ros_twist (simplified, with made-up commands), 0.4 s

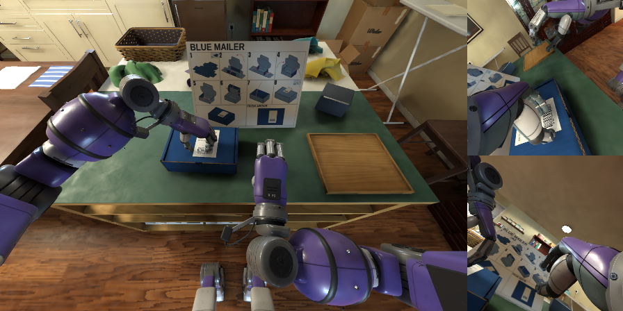R 366 -71 159, 84 -9 -53, 53 -6 85, 31, tips 15 24 125, 21 70 125, 4 69 126, -13 70 122. L 441 109 87, 0 6 -100, -13 99 6, 35, tips 15 -21 124, 21 -71 125, 4 -71 125, -12 -72 122. Base. Head 0 57. Camera 149 0 497, 54 0 -84, 0 -100 0

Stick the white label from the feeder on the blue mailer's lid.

right_twist: {linear: {x: 0.000, y: 0.000, z: 0.000}, angular: {x: 0.00, y: 0.00, z: 0.00}}
right_gripper: {position: 0.031}
right_thumb: {thumb_x: 0.000, thumb_y: 0.000, thumb_z: 0.000}
right_index: {index_x: 0.000, index_y: 0.000, index_z: 0.000}
right_middle: {middle_x: 0.000, middle_y: 0.000, middle_z: 0.000}
right_ring: {ring_x: 0.000, ring_y: 0.000, ring_z: 0.000}
left_twist: {linear: {x: 0.003, y: 0.047, z: 0.124}, angular: {x: 0.00, y: 0.00, z: 0.00}}
left_gripper: {position: 0.061}
left_thumb: {thumb_x: 0.000, thumb_y: 0.030, thumb_z: 0.000}
left_index: {index_x: 0.000, index_y: -0.032, index_z: 0.002}
left_middle: {middle_x: 0.000, middle_y: -0.030, middle_z: -0.001}
left_ring: {ring_x: 0.000, ring_y: -0.030, ring_z: 0.000}
cmd_vel: {linear: {x: 0.000, y: 0.000}, angular: {z: 0.000}}
head: {pan: 0.00, tilt: 0.00}
